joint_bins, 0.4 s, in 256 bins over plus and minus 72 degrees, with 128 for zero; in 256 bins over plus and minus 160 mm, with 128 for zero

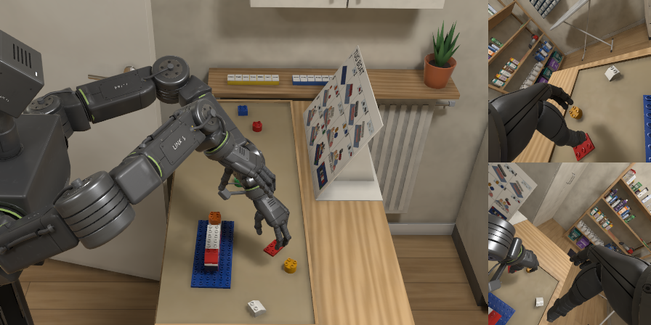R joints 131 19 -110 95 92 -71 75, 537 -10 331, 0 0 -100, 100 0 0, 81, tips 13 -10 103, 18 89 104, 3 90 105, -11 90 102, -24 88 86. L joints 99 31 -114 88 87 -35 19, 597 67 99, -1 1 -100, -74 67 1, 50, tips 13 -8 104, 20 -70 105, 5 -70 105, -8 -34 55, -18 -33 50. Torso joints 725. Base. Camera 529 -953 1172, 0 77 -64, 100 1 1

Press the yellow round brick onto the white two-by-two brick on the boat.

128 128 128 128 128 128 128 255 128 128 128 128 128 128 128 128 128 128 128 128 128 128 128 108 112 148 86 157 113 63 158 128 128 128 128 128 128 128 128 128 128 128 128 128 128 128 128 128 128 128
